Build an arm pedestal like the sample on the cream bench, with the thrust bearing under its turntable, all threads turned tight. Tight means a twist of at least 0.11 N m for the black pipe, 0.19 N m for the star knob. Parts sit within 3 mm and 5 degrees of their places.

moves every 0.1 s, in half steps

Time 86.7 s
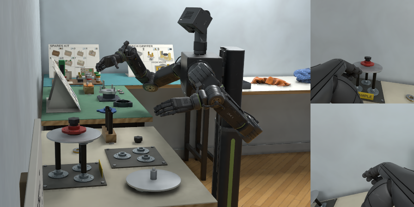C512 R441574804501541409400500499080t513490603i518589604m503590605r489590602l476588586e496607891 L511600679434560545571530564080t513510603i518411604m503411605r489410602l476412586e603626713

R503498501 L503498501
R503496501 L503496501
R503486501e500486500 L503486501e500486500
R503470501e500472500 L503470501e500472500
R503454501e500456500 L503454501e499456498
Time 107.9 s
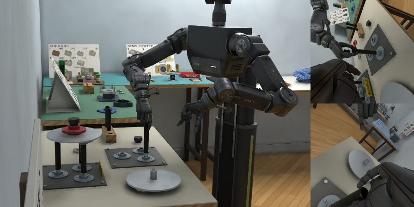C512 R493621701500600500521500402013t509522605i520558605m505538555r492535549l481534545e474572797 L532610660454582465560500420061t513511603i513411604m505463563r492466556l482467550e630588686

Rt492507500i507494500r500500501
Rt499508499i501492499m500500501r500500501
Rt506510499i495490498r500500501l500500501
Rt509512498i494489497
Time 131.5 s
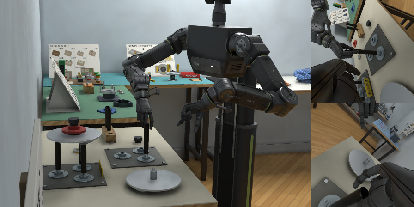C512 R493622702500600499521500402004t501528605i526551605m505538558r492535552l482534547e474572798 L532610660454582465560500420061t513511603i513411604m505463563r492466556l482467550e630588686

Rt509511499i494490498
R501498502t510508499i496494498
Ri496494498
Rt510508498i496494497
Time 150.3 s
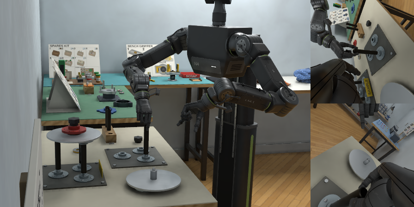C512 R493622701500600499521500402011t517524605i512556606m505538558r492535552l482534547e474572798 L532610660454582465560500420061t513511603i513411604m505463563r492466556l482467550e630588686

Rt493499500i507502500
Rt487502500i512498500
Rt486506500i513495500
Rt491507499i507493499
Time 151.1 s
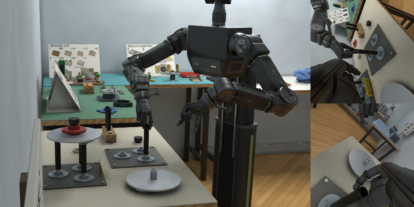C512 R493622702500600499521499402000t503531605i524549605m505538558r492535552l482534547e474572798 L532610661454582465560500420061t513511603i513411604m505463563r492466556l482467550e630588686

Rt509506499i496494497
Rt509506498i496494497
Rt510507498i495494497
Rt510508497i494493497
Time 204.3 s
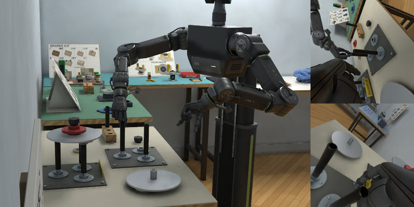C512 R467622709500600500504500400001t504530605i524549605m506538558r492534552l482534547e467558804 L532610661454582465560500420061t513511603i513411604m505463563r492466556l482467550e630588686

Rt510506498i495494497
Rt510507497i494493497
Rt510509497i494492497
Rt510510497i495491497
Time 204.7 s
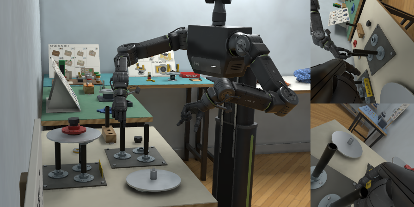C512 R467622709500600500504500400007t509526605i518553606m506538558r492534552l482534547e467558804 L532610660454582465560500420061t513511603i513411604m505463563r492466556l482467550e630588686

Rt509511496i496490496
Ri498489497
R502500504t503499499i498501499
Rt502496500i499504500
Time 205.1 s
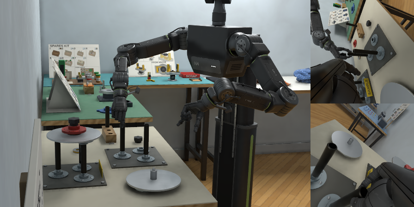C512 R467622709500600500504500400009t516525605i513555606m506538558r492534552l482534547e467558804 L532610660454582465560500420061t513511603i513411604m505463563r492466556l482467550e630588686

Rt500496500
Rt495498500i505502500
Rt489501500i511499500
Rt485505500i513495500
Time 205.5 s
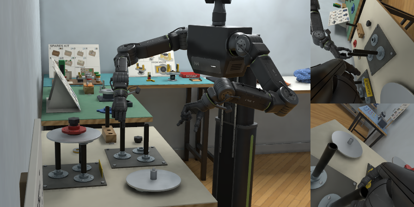C512 R467622709500600500504500400013t511522605i518558606m506538558r492534552l482534547e467558804 L532610661454582465560500420061t513511603i513411604m505463563r492466556l482467550e630588686

Rt489507500i510493500
Rt497508499i503493499
Rt505510499i497491498
Rt508510498i493490497
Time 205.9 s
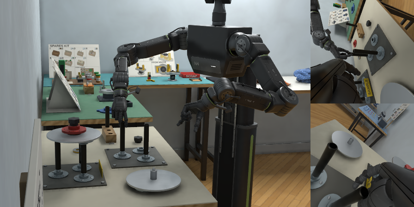C512 R467622709500600500504500400001t502530604i526549605m506538558r492534552l482534547e467558804 L532610661454582465560500420061t513511603i513411604m505463563r492466556l482467550e630588686

Rt509507499
Ri495494498
Rt509506499
Rt510507498i495493497
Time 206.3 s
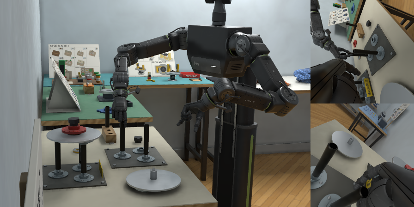C512 R467622709500600500504500400002t504529605i523549605m506538558r492534552l482534547e467558804 L532610661454582465560500420061t513511603i513411604m505463563r492466556l482467550e630588686

Rt510508498i494493497
Rt511509497i494493497
Rt510510497i495492497
Rt509511497i496490497
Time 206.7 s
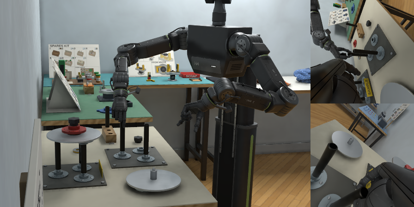C512 R467622709500600500504500400007t510526605i517553606m506538558r492534552l482534547e467558804 L532610660454582465560500420061t513511603i513411604m505463563r492466556l482467550e630588686

hold
Rt504500499i497500499
Rt503497499i498503499
Rt502496499i499504499
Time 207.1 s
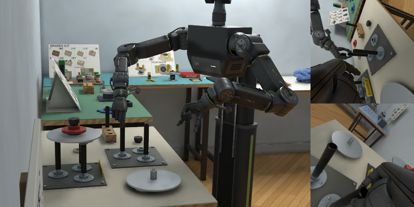C512 R467622709500600500504500400010t515524605i513556605m506538558r492534552l482534547e467558804 L532610660454582465560500420061t513511603i513411604m505463563r492466556l482467550e630588686

Rt498497500i503503500
Rt491499500i508500500
Rt486504500i513496500
Rt487507500i512494500
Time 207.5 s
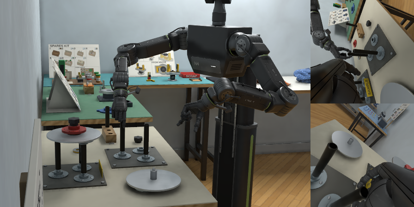C512 R467622709500600500504500400012t507522604i521557605m506538558r492534552l482534547e467558804 L532610661454582465560500420061t513511603i513411604m505463563r492466556l482467550e630588686

Rt493508500i506493500
Rt502509499i499492499
Rt507510499i494490498
Rt509510499i494490498
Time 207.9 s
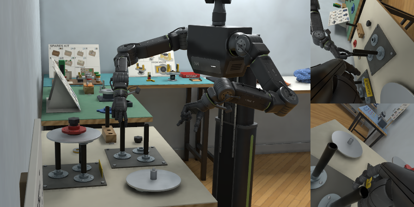C512 R467622709500600500504500400000t502530604i525549605m506538558r492534552l482534547e467558804 L532610661454582465560500420061t513511603i513411604m505463563r492466556l482467550e630588686

Rt509506499i495493498
Rt509506499
Rt510506498i495494497
Rt510507498i494493497
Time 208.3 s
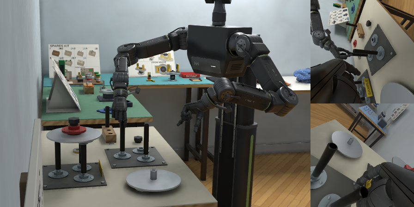C512 R467622709500600500504500400003t504528605i523550606m506538558r492534552l482534547e467558804 L532610660454582465560500420061t513511603i513411604m505463563r492466556l482467550e630588686

Rt511508497i494493496
Rt510509497i494492497
Rt510510497i495491497
hold
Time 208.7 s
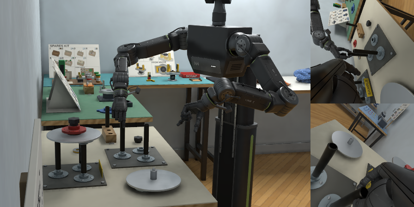C512 R467622709500600500504500400008t511525605i516554606m506538558r492534552l482534547e467558804 L532610660454582465560500420061t513511603i513411604m505463563r492466556l482467550e630588686

Rt507512497
Rt503499500i498502500
Rt501496500i498504500
Rt499496499i500504499
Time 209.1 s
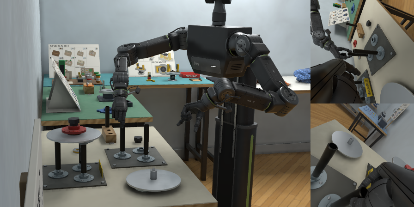C512 R467622709500600500504500400010t516524605i513556606m506538558r492534552l482534547e467558804 L532610660454582465560500420061t513511603i513411604m505463563r492466556l482467550e630588686

Rt494498499i506502499
Rt488501500i512498500
Rt486505500i513494500
Rt490507500i508493500
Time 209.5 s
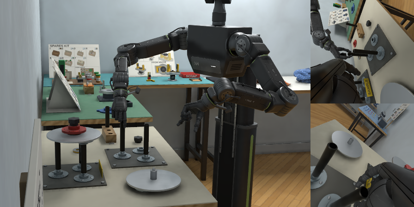C512 R467622709500600500504500400010t505523605i524555606m506538558r492534552l482534547e467558804 L532610660454582465560500420061t513511603i513411604m505463563r492466556l482467550e630588686

Rt498509499i501492499
Rt505510499i495491498
Rt509510499i494490498
Rt509507499i495493498
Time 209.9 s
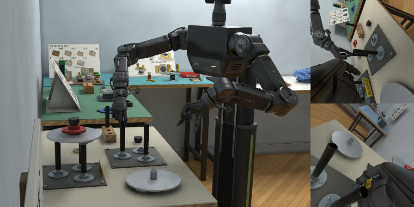C512 R467622709500600500504500400001t502530604i525549605m506538558r492534552l482534547e467558804 L532610661454582465560500420061t513511603i513411604m505463563r492466556l482467550e630588686

Rt509506499
Rt510506499i495494497
Rt510507498i495493497
Rt510508498i494493497
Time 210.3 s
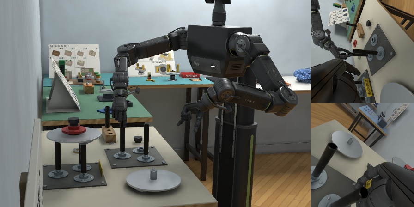C512 R467622709500600500504500400004t505528605i522551606m506538558r492534552l482534547e467558804 L532610660454582465560500420061t513511603i513411604m505463563r492466556l482467550e630588686

Rt511509497
Rt511510497i495491497
Ri496490497
Rt508511497
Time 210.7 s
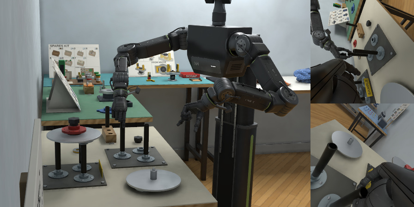C512 R467622709500600500504500400008t512525605i516554606m506538558r492534552l482534547e467558804 L532610660454582465560500420061t513511603i513411604m505463563r492466556l482467550e630588686

R502500504t504500499i497501499
Rt503497499i498503499
Rt501496499i498504499
Rt496497500i503502500
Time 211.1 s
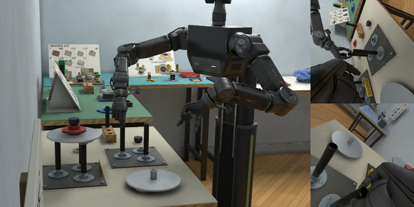C512 R467622709500600500504500400012t516523604i512557605m506538558r492534552l482534547e467558804 L532610660454582465560500420061t513511603i513411604m505463563r492466556l482467550e630588686

Rt490500500i510500500
Rt486504500i513496500
Rt488507500i511494500
Rt495508500i505493500
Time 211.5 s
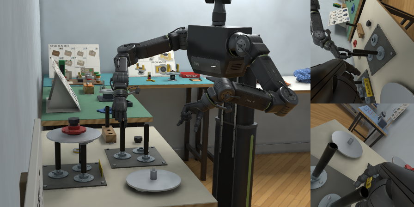C512 R467622709500600500504500400008t502525605i526555605m506538558r492534552l482534547e467558804 L532610660454582465560500420061t513511603i513411604m505463563r492466556l482467550e630588686

Rt503509500i498491499
Rt508510499i494489498
Rt510507499i494492498
hold
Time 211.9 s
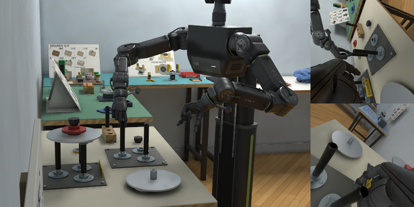C512 R467622710500600500504500400001t503530605i525548606m506538558r492534552l482534547e467558804 L532610661454582465560500420061t513511603i513411604m505463563r492466556l482467550e630588686

Rt509506499
Rt510507498i495494497
Rt510508498i494494497
Rt511508497i494493496
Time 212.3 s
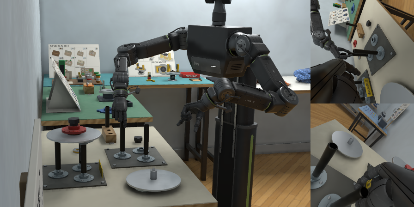C512 R467622709500600500504500400005t506527605i521551606m506538558r492534552l482534547e467558804 L532610660454582465560500420061t513511603i513411604m505463563r492466556l482467550e630588686

Rt510510497i494492497
Rt509511497
Rt508511496i497490497
Rt504500499i497500499
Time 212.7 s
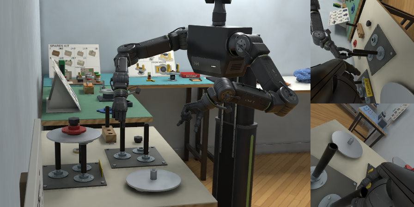C512 R467622709500600500504500400007t514526605i514554606m506538558r492534552l482534547e467558804 L532610660454582465560500420061t513511603i513411604m505463563r492466556l482467550e630588686

Rt502498499i498502499
Rt501496500i499504500
Rt498497500i502503500
Rt492498500i507501500
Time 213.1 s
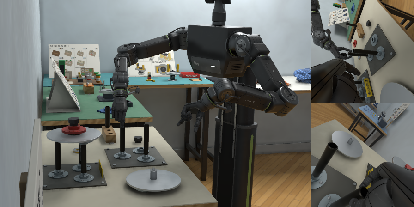C512 R467622709500600500504500400013t516522604i513558605m506538558r492534552l482534547e467558804 L532610660454582465560500420061t513511603i513411604m505463563r492466556l482467550e630588686

Rt486502500i512497500
Rt486506500i513494500
Rt492508500i507493500
Rt500509499i500492499
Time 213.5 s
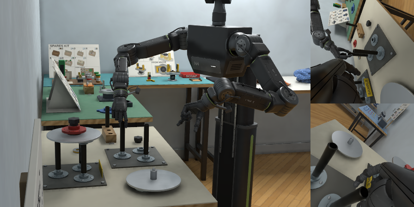C512 R467622709500600500504500400006t501527605i527553606m506538558r492534552l482534547e467558804 L532610660454582465560500420061t513511603i513411604m505463563r492466556l482467550e630588686

Rt507510499i495490498
Rt509510498i494490497
Rt509506499i495493498
Rt509506499
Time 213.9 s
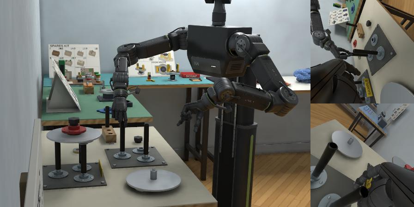C512 R467622709500600500504500400000t503530604i525549605m506538558r492534552l482534547e467558804 L532610661454582465560500420061t513511603i513411604m505463563r492466556l482467550e630588686

Rt510506499i495494497
Rt510507498i494493497
Rt511508498i494493497
Rt511509497i494492497
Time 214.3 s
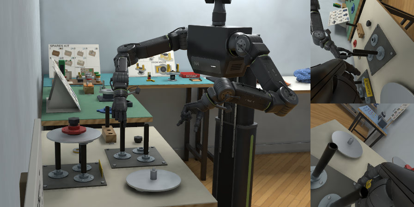C512 R467622709500600500504500400005t507527605i521552606m506538558r492534552l482534547e467558804 L532610660454582465560500420061t513511603i513411604m505463563r492466556l482467550e630588686

Ri494491497
Rt509511496
hold
Rt503499499i498501499
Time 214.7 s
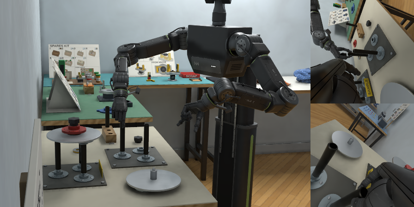C512 R467622709500600500504500400008t515526605i514554606m506538558r492534552l482534547e467558804 L532610660454582465560500420061t513511603i513411604m505463563r492466556l482467550e630588686

Rt502496500i499504500
Rt500496500
Rt495497500i505502500
Rt488501500i510499500
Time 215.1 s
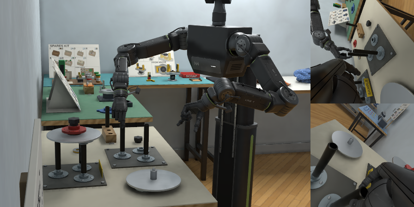C512 R467622709500600500504500400013t515522605i514558606m506538558r492534552l482534547e467558804 L532610661454582465560500420061t513511603i513411604m505463563r492466556l482467550e630588686

Rt485505500i513495500
R501500502t490508500i510493500
Rt497508500i503493499
Rt505510499i497491498
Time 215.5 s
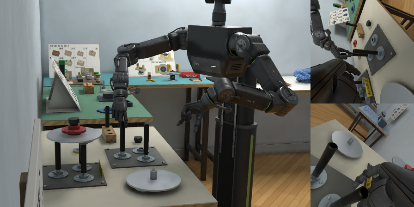C512 R467622709500600500504500400003t501528605i527551606m506538558r492534552l482534547e467558804 L532610660454582465560500420061t513511603i513411604m505463563r492466556l482467550e630588686

Rt508510498i493490497
Rt510507499i495493498
hold
Ri495493498
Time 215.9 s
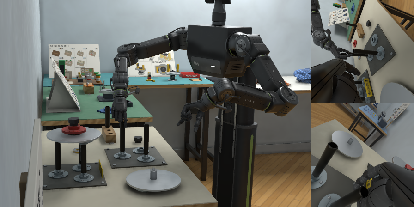C512 R467622709500600500504500400001t504530605i524549605m506538558r492534552l482534547e467558804 L532610661454582465560500420061t513511603i513411604m505463563r492466556l482467550e630588686

Rt509506498i495493497
Rt510507498i494493497
Rt510508497i494493497
Rt510510497i494492497
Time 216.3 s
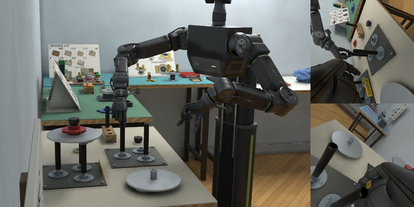C512 R467622709500600500504500400006t508526605i519552606m506538558r492534552l482534547e467558804 L532610660454582465560500420061t513511603i513411604m505463563r492466556l482467550e630588686

Rt509511496
Ri497490496
Rt503500499i497500499
Rt502497500i498503500
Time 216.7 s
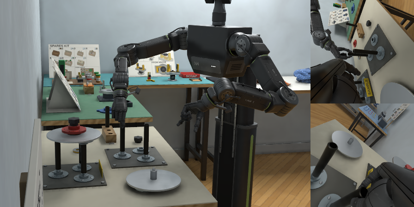C512 R467622709500600500504500400009t515525605i513554605m506538558r492534552l482534547e467558804 L532610660454582465560500420061t513511603i513411604m505463563r492466556l482467550e630588686

Rt501496500i499504500
Rt498497500i503503500
Rt491500500i508501500
Rt486504500i513496500
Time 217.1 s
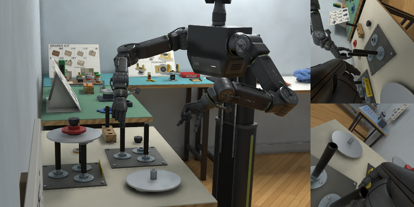C512 R467622709500600500504500400014t513521605i516558606m506538558r492534552l482534547e467558804 L532610661454582465560500420061t513511603i513411604m505463563r492466556l482467550e630588686

Rt486507500i512494500
Rt493508499i506493499
Rt502509499i499492499
Rt508510499i494490498
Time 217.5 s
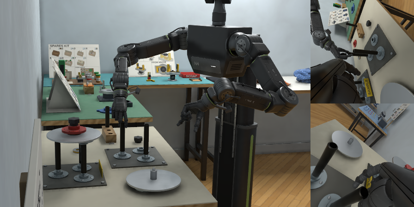C512 R467622709500600500504500400002t501530604i526550605m506538558r492534552l482534547e467558804 L532610660454582465560500420061t513511603i513411604m505463563r492466556l482467550e630588686

Rt509510499i494490498
Rt510506499i496493498
Ri496493498
Rt510506498i495494497
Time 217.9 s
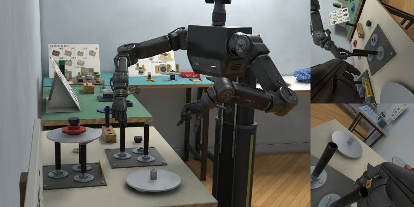C512 R467622709500600500504500400001t503529605i524549606m506538558r492534552l482534547e467558804 L532610661454582465560500420061t513511603i513411604m505463563r492466556l482467550e630588686

Rt510507498i494493497
Rt511508497i494493496
Rt511509497i494492497
Rt511510497i495491497
